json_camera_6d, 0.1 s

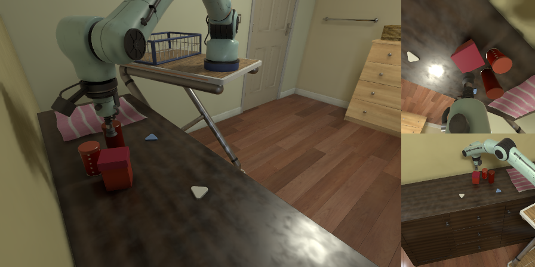R -204 2 480, -1 86 51, -100 -4 5, 40. Camera 385, 0 -86 -50
{"arm": {"position": [-0.204, 0.002, 0.480], "rotation": [-0.063, 0.508, -0.859, -0.998, -0.038, 0.051], "gripper": 0.040}}

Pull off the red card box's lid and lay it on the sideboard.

{"arm": {"position": [-0.204, 0.001, 0.481], "rotation": [-0.064, 0.508, -0.859, -0.998, -0.038, 0.051], "gripper": 0.040}}
